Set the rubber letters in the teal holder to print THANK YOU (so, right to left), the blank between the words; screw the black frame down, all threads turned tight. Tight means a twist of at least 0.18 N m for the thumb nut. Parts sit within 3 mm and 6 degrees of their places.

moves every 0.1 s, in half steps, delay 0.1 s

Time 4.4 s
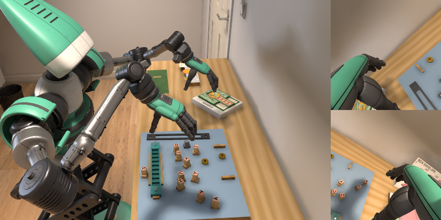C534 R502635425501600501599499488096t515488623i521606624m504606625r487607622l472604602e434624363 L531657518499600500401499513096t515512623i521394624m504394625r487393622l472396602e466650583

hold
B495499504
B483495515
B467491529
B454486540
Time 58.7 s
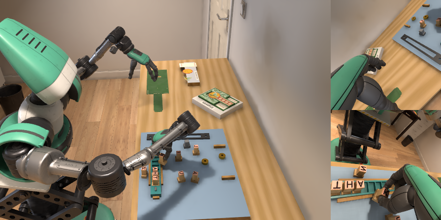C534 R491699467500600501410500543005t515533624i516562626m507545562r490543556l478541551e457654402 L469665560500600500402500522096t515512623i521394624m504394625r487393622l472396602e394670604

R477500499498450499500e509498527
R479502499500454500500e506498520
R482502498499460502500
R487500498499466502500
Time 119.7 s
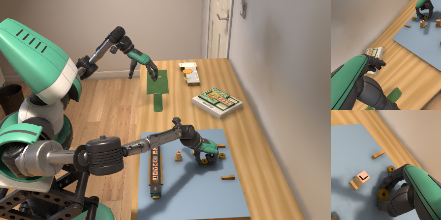C534 R535712472500600500592500538022t515526625i524562626m506563626r490540566l479539559e456640404 L469665560500600500402500522096t515512623i521394624m504394625r487393622l472396602e394670605

Rt501511497i499497498m500497498r500500497l500500498
Rt501513497i499495498m500495498l501500497
R493490496t501511497r501500497
R483472486500498500500t500512497i499493498m500493497r500500497l501501497
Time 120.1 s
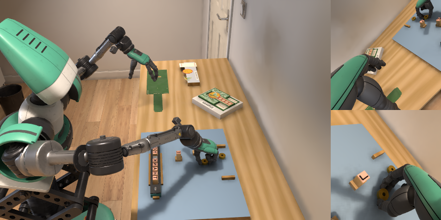C534 R534712472500600500592500538020t516528624i524563625m506563625r490540563l479539557e455639404 L469665560500600500402500522096t515512623i521394624m504394625r487393622l472396602e394670605

R462462470
R438464452500496500500r500500497l500500498
R419472438500494500500r500501497l500500498e448464416
R413474431500494500500
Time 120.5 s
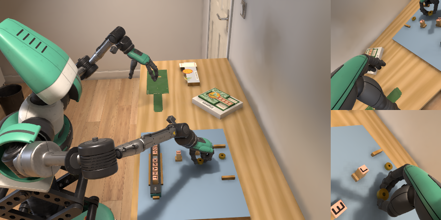C534 R526706466500600500592500540020t515528624i524562625m507563625r490540560l479540554e448633391 L469665560500600500402500522096t515512623i521394624m504394625r487393622l472396602e394670604

R411476432500494500500e434496404
R411480432499494502500t501512497r500501498l500501498e430520402
R413480431499494502500e425522410
R420476436499494502500e422514423
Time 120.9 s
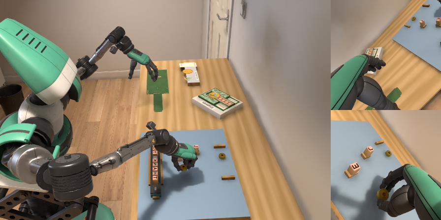C534 R510703454501600500590499543020t515528624i524562625m507563625r490541558l479540553e438634376 L469665560500600500402500522096t515512623i521394624m504394625r487393622l472396602e394670604

R426480442r500501499l500501499
R435482450499496502500e433534445
R441492455499496502500e437546450
R446498458499496502500r499501499e439542458
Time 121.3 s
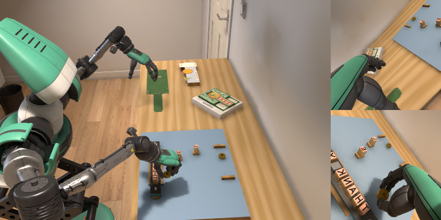C534 R495698442501600500589499546020t516528624i524562625m507563625r490542556l478541551e424638362 L469665560500600500402500522096t515512623i521394624m504394625r487393622l472396602e394670604

R456508464499496502500
R470524476
R486526488
hold
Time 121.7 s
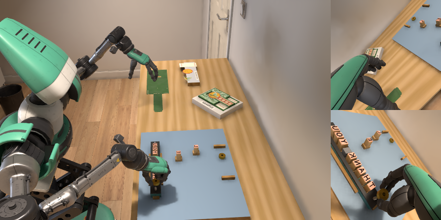C534 R486701434500600500588500548020t516528624i524562625m507563625r490543556l478542551e413646355 L469665560500600500402500522096t515512623i521394624m504394625r487393622l472396602e394670604

hold
hold
hold
hold
R500500500
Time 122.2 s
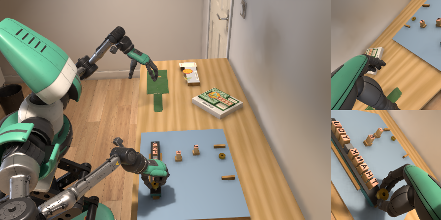C534 R486702434500600500588500548020t516528624i524562625m507563625r490543556l478542551e413646355 L469665560500600500402500522096t515512623i521394624m504394625r487393622l472396602e394670604

R501504503502500501500
R499506504
R501508503
R499508502
R500510500
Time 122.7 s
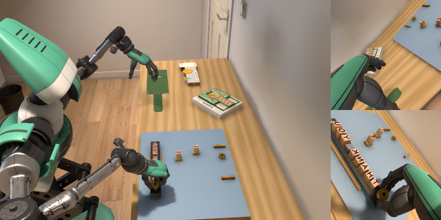C534 R486703435499600500588501548020t516528624i524562625m507563625r490543556l478542551e414646355 L469665560500600500402500522096t515512623i521394624m504394625r487393622l472396602e394670604

R497510501
R500508500
R500508500
hold
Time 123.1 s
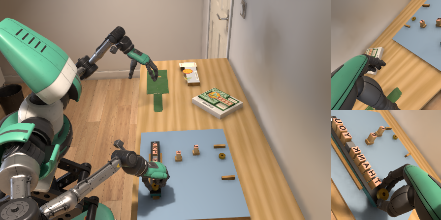C534 R486706435499600500588501548020t516528624i524562625m507563625r490543556l478542551e414647355 L469665560500600500402500522096t515512623i521394624m504394625r487393622l472396602e394670604

hold
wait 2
Lr500502500
Li501500500m501500500r500520501l501508504
Li502500500r501551487l503537506
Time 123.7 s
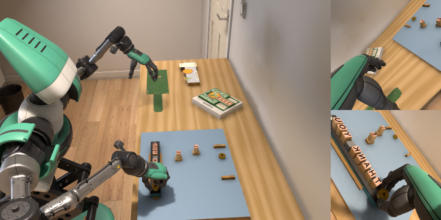C534 R486706435499600500588501548020t516528624i524562625m507563625r490543556l478542551e414647355 L469665560500600500402500522096t515512623i521394624m504394625r488395622l472396602e394670604

Li502500500m502500500r502562458l507561486
Lr502542447l506554457
Lr502516462l504526453
Ll501504472
